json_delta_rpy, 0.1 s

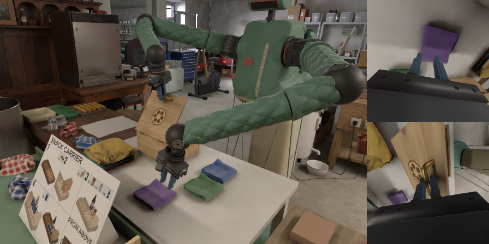R 661 -161 314, -18 -2 -98, -98 -12 18, 12. L 880 179 98, 3 -27 -96, 14 -95 28, 30. Camera 1325 798 616, -60 -72 -35, -77 63 2

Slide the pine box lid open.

{"right": {"position": {"x": 8.6, "y": 1.9, "z": 2.9}, "rotation": {"roll": -0.2, "pitch": 0.8, "yaw": 0.0}, "grip": 0.07}, "left": {"position": {"x": -0.1, "y": 0.4, "z": 0.0}}}
